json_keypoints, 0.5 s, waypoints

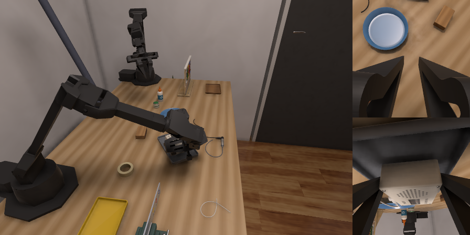R 462 -206 36, -37 53 -76, -82 -57 1, 56. L 237 82 197, 32 -41 -86, -77 -63 1, 16. Camera 598 -774 558, -21 81 -55, 97 24 -2
{"right": {"points": [507.0, -269.6, 127.3, 493.2, -184.3, 35.8, 430.7, -227.7, 36.4]}, "left": {"points": [198.3, 130.5, 299.5, 222.8, 70.2, 197.1, 251.0, 93.2, 196.7]}}

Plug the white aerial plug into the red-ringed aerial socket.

{"right": {"points": [507.6, -269.5, 116.8, 490.0, -186.7, 25.6, 435.9, -224.1, 25.9]}, "left": {"points": [198.3, 130.6, 299.5, 222.8, 70.2, 197.1, 251.0, 93.3, 196.7]}}
